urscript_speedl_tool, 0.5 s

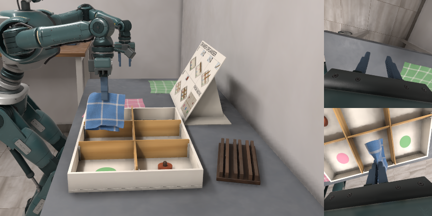R -170 337 1104, 2 99 -10, 9 -10 -99, 4. L -197 435 2035, 0 100 1, 100 0 10, 43. Base. Camera 1321, 1 32 95, 100 -2 0

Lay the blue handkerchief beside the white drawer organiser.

speedl(in_tool([-0.001, 0.030, 0.015, 0.00, -0.01, 0.00]), a=5) # right
rq_move(242) # right
speedl(in_tool([0.000, 0.000, 0.000, 0.00, 0.00, 0.00]), a=5) # left
rq_move(156) # left
set_base([0.000, 0.000, 0.000])
